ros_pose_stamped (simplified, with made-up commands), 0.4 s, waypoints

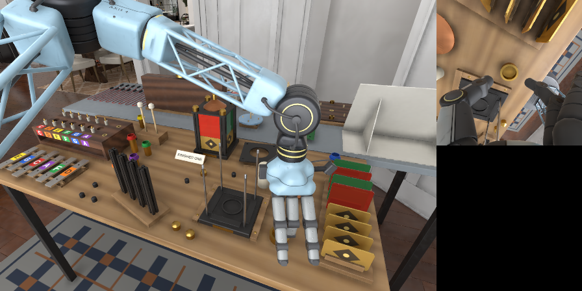R 524 -391 81, -4 -1 -100, -97 -26 4, 66, tips 0 -46 176, 30 125 156, 0 43 178, -30 125 156. Base. Camera 99 -362 541, 81 25 -53, 27 -96 -4
pose: {position: {x: 0.5237, y: -0.3912, z: 0.0808}, orientation: {x: 0.793, y: -0.609, z: -0.014, w: 0.017}}
gripper: {position: 0.0658}
thumb: {thumb_x: 0.0000, thumb_y: -0.0457, thumb_z: 0.1756}
index: {index_x: 0.0303, index_y: 0.1253, index_z: 0.1565}
middle: {middle_x: 0.0000, middle_y: 0.0433, middle_z: 0.1779}
ring: {ring_x: -0.0303, ring_y: 0.1253, ring_z: 0.1565}
base: {forward: 0.0000, left: 0.0000, turn_left: 0.000}

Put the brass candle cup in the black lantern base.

pose: {position: {x: 0.5197, y: -0.3888, z: 0.0237}, orientation: {x: 0.793, y: -0.609, z: -0.014, w: 0.017}}
thumb: {thumb_x: 0.0000, thumb_y: -0.0444, thumb_z: 0.1755}
index: {index_x: 0.0303, index_y: 0.1253, index_z: 0.1567}
middle: {middle_x: 0.0000, middle_y: 0.0432, middle_z: 0.1780}
ring: {ring_x: -0.0303, ring_y: 0.1253, ring_z: 0.1567}
base: {forward: -0.0002, left: 0.0000, turn_left: 0.000}
